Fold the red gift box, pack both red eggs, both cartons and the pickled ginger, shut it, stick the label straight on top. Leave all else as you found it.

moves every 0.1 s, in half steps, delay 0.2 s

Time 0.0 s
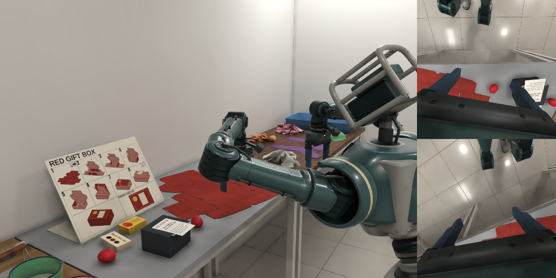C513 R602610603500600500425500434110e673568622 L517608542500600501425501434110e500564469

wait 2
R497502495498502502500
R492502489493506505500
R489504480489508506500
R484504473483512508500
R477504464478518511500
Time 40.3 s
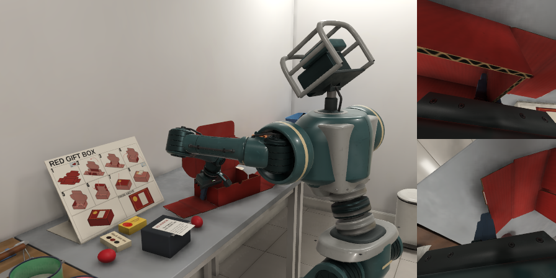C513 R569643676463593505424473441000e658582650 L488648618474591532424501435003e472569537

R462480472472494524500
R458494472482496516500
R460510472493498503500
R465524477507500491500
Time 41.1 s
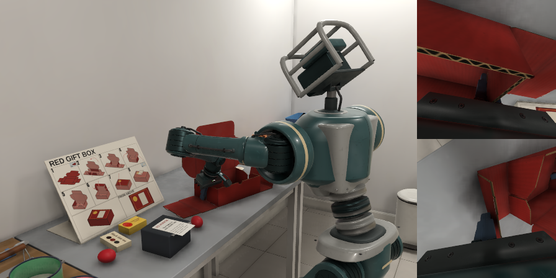C513 R558642667451586488431453445000e655584650 L488648618474591532424501435003e472569537

R478480485478500525500
R476470482475498531500
R483478490483500522500
hold
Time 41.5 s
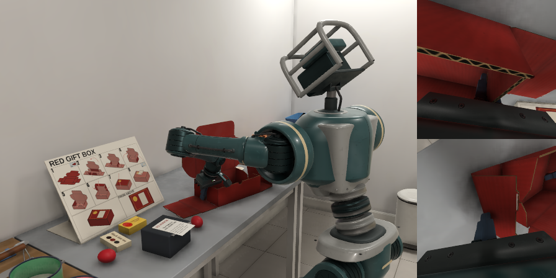C513 R554642664445582484434445448000e653586650 L488648618474591532424501435003e472569537

hold
hold
R492490497490498513540
R489480492480498523540e513506494
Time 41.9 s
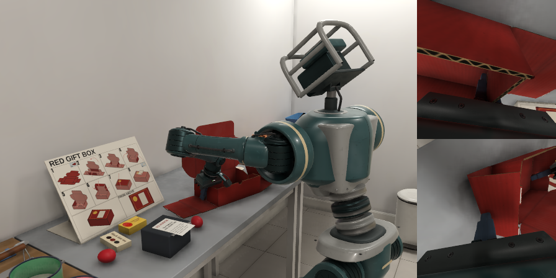C513 R553640663440577480438439451000e655587650 L488648618474591532424501435003e472569537

R483476490483500520540
R476476484490500511540
R470480482497500506540
R470484482500500502540
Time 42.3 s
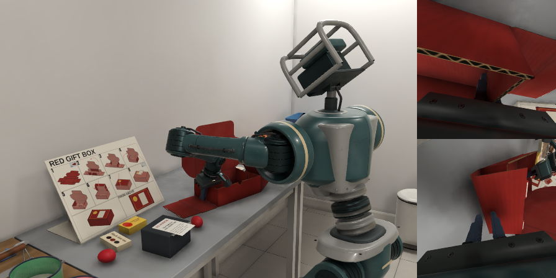C513 R550636661431567472446427458024e657588649 L488648618474591532424501435003e472569537

R468490483500500498538
R464494481503500496500
R460498480505500493500
R458504482508500489500
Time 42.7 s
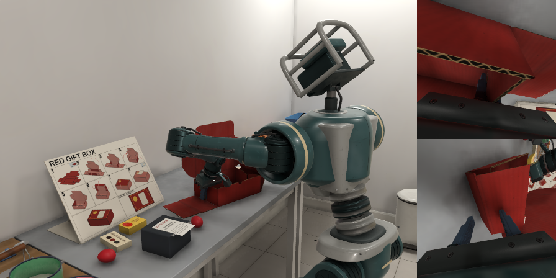C513 R544632657431566472447427458060e653588650 L488648618474591532424501435003e472569537

R458508482512500484500
R460512484518500476500
R464512487522502473500e435470515
R471512492524502473500
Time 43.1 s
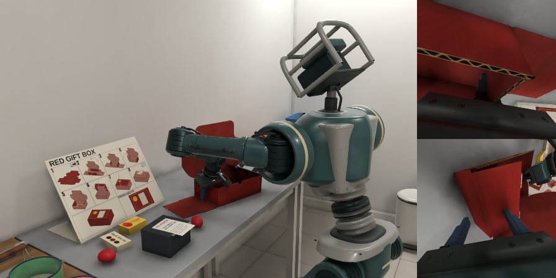C513 R535633652438575477440436452076e645586653 L488648618474591532424501435003e472569537

R482508497517502482500
hold
hold
R501512506512502490472
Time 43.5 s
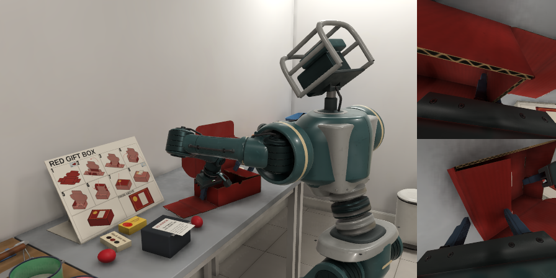C513 R531634650450586489431453446076e632581655 L488648618474591532424501435003e472569537

R502520512523504483500
R500520514529504482500
R496520512533504485500
R495522509535506485500
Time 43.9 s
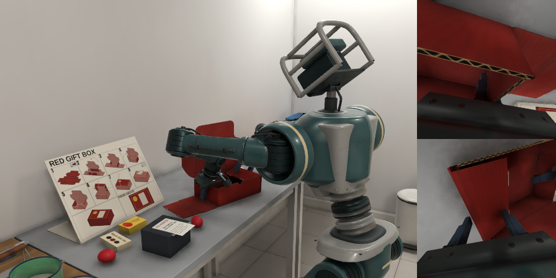C513 R531636651456590500427464442063e630580655 L488648618474591532424501435003e472569537

R491524507533504485500
R493526505531502482500
R497524504527502482500
R497514504514500488500
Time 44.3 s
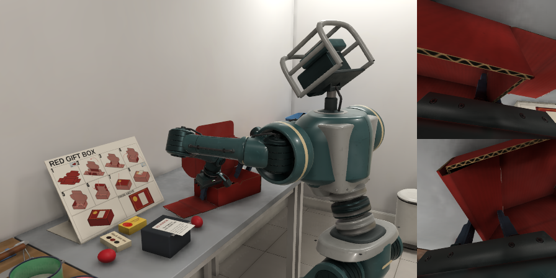C513 R530640653468591524422489438048e621578655 L488648618474591532424501435003e472569537

R497506504505500497500e488492498
hold
hold
R507512509500500500460
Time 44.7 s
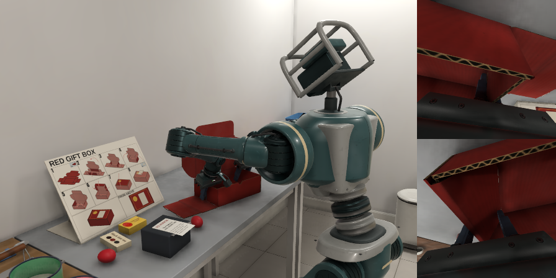C513 R530642653474590534421500438048e615577654 L488648618474591532424501435003e472569537

R514520514498500500460
R516518514498500500460
R510510512498500502460
R507506509
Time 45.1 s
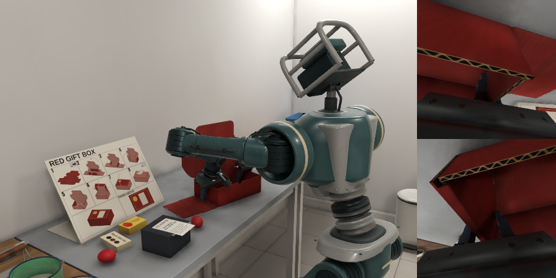C513 R532644654473591533421499438035e617577654 L488648618474591532424501435003e472569537

R510508512
R508508511
hold
R507510509503500494500
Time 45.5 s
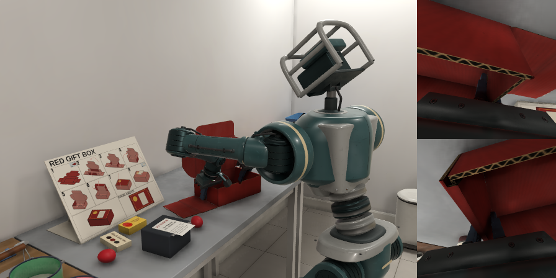C513 R533644655471590531422496438018e619578654 L488648618474591532424501435003e472569537

R505510509505500493500
R503508507
hold
hold
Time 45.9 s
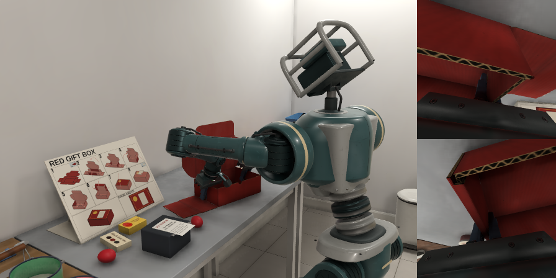C513 R533644655472590532421498438010e619578654 L488648618474591532424501435003e472569537

R501520504503500496497
R499530504503500494500
R501540504
R503546505501500496507
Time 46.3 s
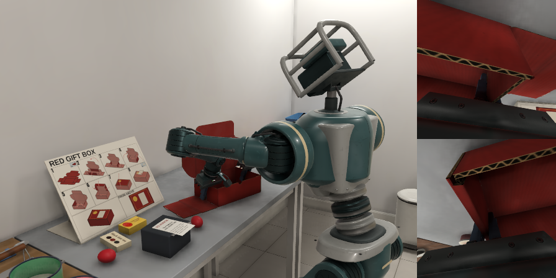C513 R534644656473590534421500438009e619578654 L488648618474591532424501435003e472569538

R503550505
R503538507
R505536507
R505540507
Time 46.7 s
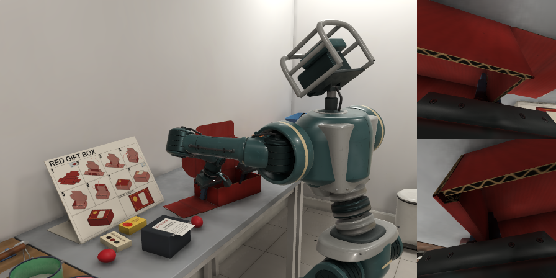C513 R534648656474590534421501438010e618580654 L488648618474591532424501435003e472569538

hold
hold
hold
hold
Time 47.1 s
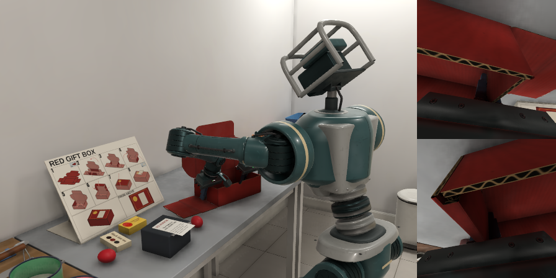C513 R534648656475591534421501438009e618580654 L488648618474591532424501435003e472569538

R505536509502500498490 L495526495496498501511
R503534507500500500500 L495524495
R501530506500500502500 L495520495
L491516493
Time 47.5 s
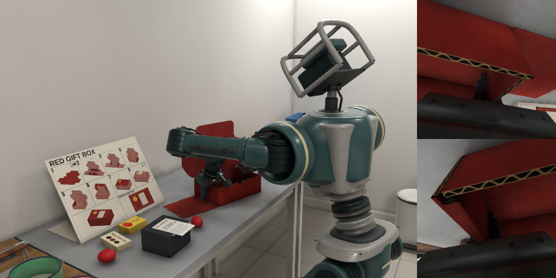C513 R534648656475591533421501438009e618580654 L488648618474591532424501435005e472569538

L491512493
L491508493
L495498495
L499466496498502500500
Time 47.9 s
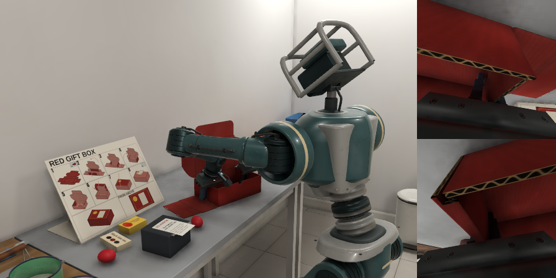C513 R534648656474591533421500438009e618580654 L488648618474591532424501435015e472569538

L502430498496506497500
L500414498489504492500
L493418493480502485500e501454490
L470444473476502482500e495468477
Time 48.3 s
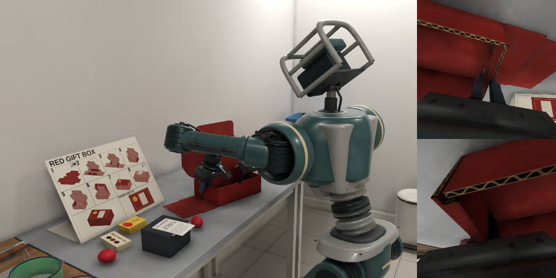C513 R534648656474591533421500438009e618580654 L488638616476592530423500437014e471565535

L446474452478500483500e486488458
L432500438482500485500e481506449
L425514435486500488500e480512441
L423522432487500490500e484514445
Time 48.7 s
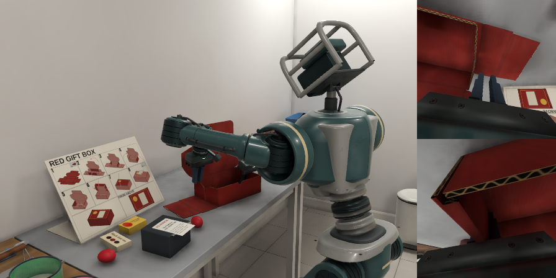C513 R534648656474591533421500438009e618580654 L480627608488598515422500437014e470558529

L423524430485500490500e487514448
L425526433485500490500e490516454
L430534439487500492500e493518465
L448552456491504495500e497520481
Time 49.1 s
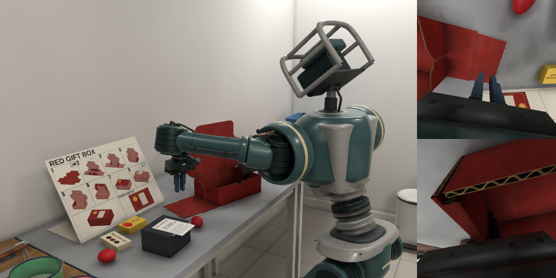C513 R534648656474591533421500438009e618580654 L464631592496600506422501438014e466561517

Re500504500 L469570475494506497500
L483570491498506500500
L494560499500506500500
L498546502
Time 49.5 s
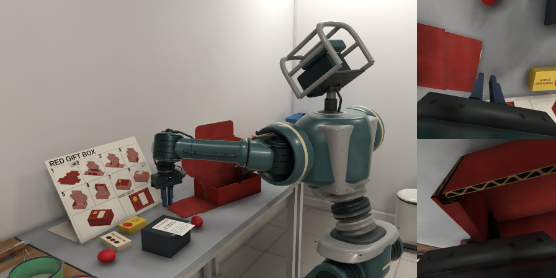C513 R534648656474591533421500438009e618580654 L454643583500600500420500440014e465566512

L499532504
L499518504
hold
hold
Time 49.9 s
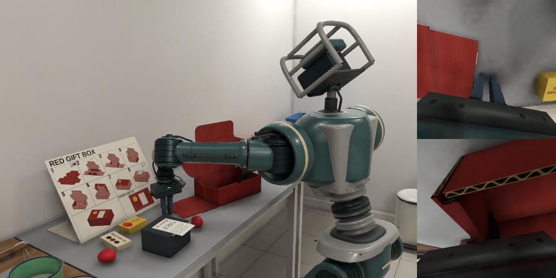C513 R534648656474591533421500438009e618579654 L453650583500600501419500442013e465570513

L508510513498500500487
L517506523
L521506525500502500500
L514504518
